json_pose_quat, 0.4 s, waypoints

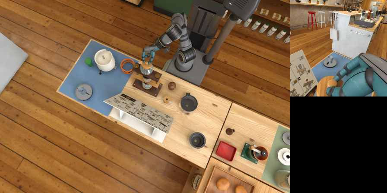R 367 -164 382, 58 11 -80, 17 -98 -1, 5, tips 13 26 104, 14 51 105, 6 38 53. Base. Camera 784 72 1346, -23 -15 -96, -46 89 -3
{"arm": {"position": [0.367, -0.164, 0.382], "rotation": [0.029, -0.946, -0.082, -0.311], "gripper": 0.005, "thumb": [0.013, 0.026, 0.104], "index": [0.014, 0.051, 0.105], "middle": [0.006, 0.038, 0.053]}, "base": [0.000, 0.000, 0.000]}

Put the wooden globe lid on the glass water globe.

{"arm": {"position": [0.368, -0.164, 0.374], "rotation": [0.030, -0.946, -0.082, -0.312], "gripper": 0.000, "thumb": [0.014, 0.040, 0.100], "index": [0.015, 0.037, 0.101]}}
